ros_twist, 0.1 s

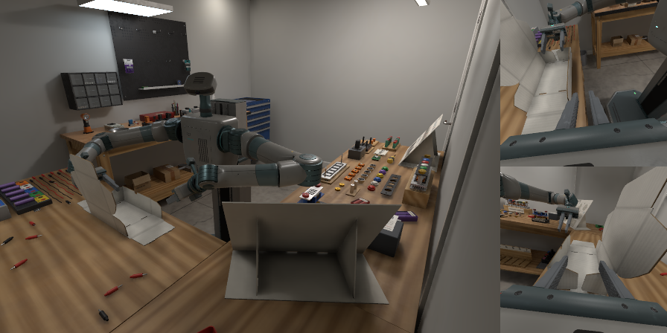R 572 -90 82, 0 97 -24, 100 0 1, 77. L 450 194 78, 0 -82 -58, -100 0 -1, 26. Base. Camera 1009 987 569, -75 -55 -36, -59 81 -1

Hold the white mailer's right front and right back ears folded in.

right_twist: {linear: {x: 0.003, y: -0.004, z: -0.002}, angular: {x: 0.00, y: 0.00, z: 0.00}}
right_gripper: {position: 0.078}
left_twist: {linear: {x: 0.003, y: -0.004, z: 0.000}, angular: {x: 0.00, y: 0.00, z: 0.00}}
left_gripper: {position: 0.026}
cmd_vel: {linear: {x: 0.000, y: 0.000}, angular: {z: 0.00}}
